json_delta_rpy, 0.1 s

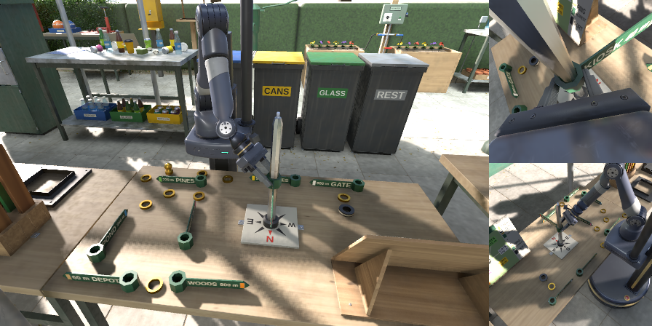R 444 301 212, 28 71 -64, 93 -38 -1, 48. Base. Camera 1164 308 729, -84 -11 -54, -13 99 0

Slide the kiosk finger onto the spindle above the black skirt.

{"arm": {"position": {"x": 0.0, "y": -0.2, "z": -24.8}, "grip": 0.32}}
